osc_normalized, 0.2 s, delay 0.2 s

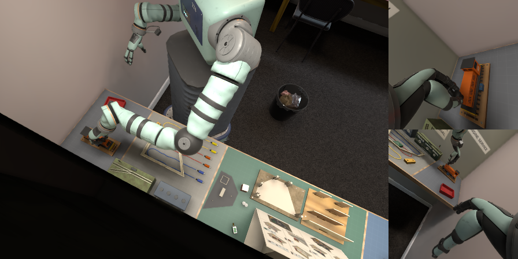R 283 -181 123, 0 0 -100, 90 43 0, 81, tips 13 -10 103, 18 89 104, 3 90 105. L 549 153 87, -1 -1 -100, -100 -3 1, 11, tips 12 -27 104, 18 -51 105, 3 -50 105. Base. Camera 370 576 932, -21 -34 -92, -91 41 6

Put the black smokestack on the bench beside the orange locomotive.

[0.000, 0.000, 0.000, 0.000, 0.000, 0.000, -1.00, 0.000, 0.000, 0.000, 0.000, 0.000, 0.000, 0.000, 0.000, 0.000, 0.008, 0.008, 0.002, -0.001, -0.010, 0.661, 1.00, 0.000, 0.000, 0.000, 0.000, 0.000, 0.000, 0.000, 0.000, 0.000, 0.000, 0.000, 0.000]
